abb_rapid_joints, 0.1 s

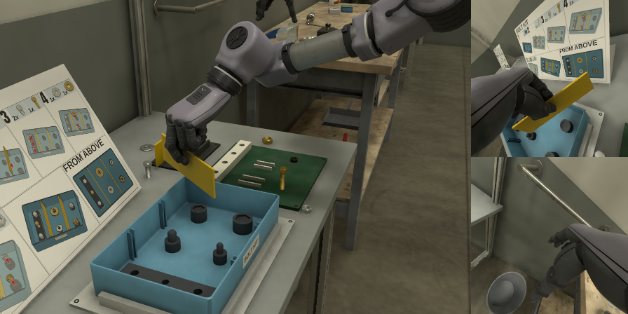R joints -13 0 127 0 -77 0, 390 -270 242, 0 0 -100, 100 0 0, 96, tips 15 -12 123, 26 105 124, 5 106 125, -16 106 122, -40 102 103. L joints -31 33 100 -15 -52 83, 298 524 129, 5 5 -100, -60 -80 -7, 0, tips 15 -41 124, 21 -54 126, 5 -53 125, -12 -43 56, -28 -40 51. Torso joints 726. Base. Camera -91 1225 513, 35 -83 -44, -92 -38 0
T_ROB_R: MoveAbsJ [-13.1,-0.1,127.3,-0.2,-77.1,0.1], vmax, fine, tool0;
T_ROB_R: g_MoveTo 96.0;
T_ROB_R: Set_thumb [15.0,-12.0,123.1];
T_ROB_R: Set_index [25.9,105.4,124.4];
T_ROB_R: Set_middle [5.0,106.3,125.3];
T_ROB_R: Set_ring [-16.1,106.2,121.7];
T_ROB_R: Set_little [-39.7,102.0,103.2];
T_ROB_L: MoveAbsJ [-31.4,33.1,100.3,-14.6,-52.5,82.8], vmax, fine, tool0;
T_ROB_L: g_MoveTo 0.0;
T_ROB_L: Set_thumb [14.6,-41.2,124.0];
T_ROB_L: Set_index [21.0,-54.0,126.1];
T_ROB_L: Set_middle [5.0,-53.3,124.5];
T_ROB_L: Set_ring [-11.8,-42.6,55.7];
T_ROB_L: Set_little [-27.7,-40.0,50.9];
Set_torso [725.5];
Set_base [0.0,0.0,0.0];

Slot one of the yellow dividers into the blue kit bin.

T_ROB_R: MoveAbsJ [-13.1,-0.3,127.3,-0.4,-77.1,0.0], vmax, fine, tool0;
T_ROB_L: MoveAbsJ [-33.3,40.2,95.6,-10.8,-55.5,96.5], vmax, fine, tool0;
T_ROB_L: Set_thumb [20.5,-77.2,104.0];
T_ROB_L: Set_index [19.0,-31.6,115.0];
T_ROB_L: Set_middle [5.0,-37.2,114.7];
T_ROB_L: Set_ring [-11.6,-42.7,55.6];
T_ROB_L: Set_little [-27.3,-39.3,51.4];
Set_base [0.0,0.1,0.0];
